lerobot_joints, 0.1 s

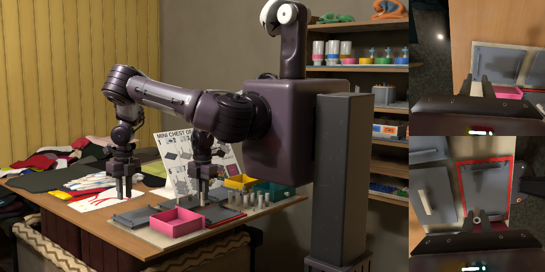R joints 101 16 -113 99 -69 7 83, 440 -29 88, -1 0 -100, -100 0 1, 15. L joints 109 30 -126 81 -66 20 -40, 566 217 116, 0 0 -100, 0 -100 0, 22. Torso joints 785. Base. Camera -620 990 554, 71 -69 -17, -70 -72 0
{"right_j1.pos": 100.7, "right_j2.pos": 15.6, "right_j3.pos": -112.6, "right_j4.pos": 98.8, "right_j5.pos": -69.2, "right_j6.pos": 7.4, "right_j7.pos": 82.6, "right_grip.pos": 14, "left_j1.pos": 108.9, "left_j2.pos": 29.9, "left_j3.pos": -126.4, "left_j4.pos": 80.9, "left_j5.pos": -65.8, "left_j6.pos": 19.8, "left_j7.pos": -40.1, "left_grip.pos": 20, "t1.pos": 784.5, "forward.pos": 0.0, "left.pos": 0.0, "turn_left.pos": 0.0}

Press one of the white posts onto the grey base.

{"right_j1.pos": 99.6, "right_j2.pos": 9.9, "right_j3.pos": -112.4, "right_j4.pos": 92.1, "right_j5.pos": -69.0, "right_j6.pos": 8.7, "right_j7.pos": 82.0, "right_grip.pos": 0, "left_j1.pos": 108.9, "left_j2.pos": 29.9, "left_j3.pos": -126.4, "left_j4.pos": 81.0, "left_j5.pos": -65.9, "left_j6.pos": 19.8, "left_j7.pos": -40.1, "left_grip.pos": 20, "t1.pos": 784.1, "forward.pos": 0.0, "left.pos": 0.0, "turn_left.pos": 0.0}
